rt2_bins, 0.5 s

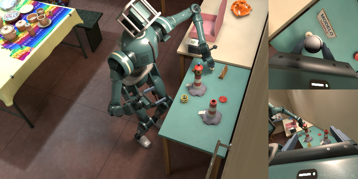R 370 -221 402, 27 96 -8, 96 -27 11, 110. L 348 433 98, 19 30 -93, 84 -54 0, 57. Base. Camera 1083 -965 1713, -50 40 -77, 73 67 -13

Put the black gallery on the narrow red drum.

0 128 128 128 128 128 128 0 194 87 159 128 129 55 140 128 128 128
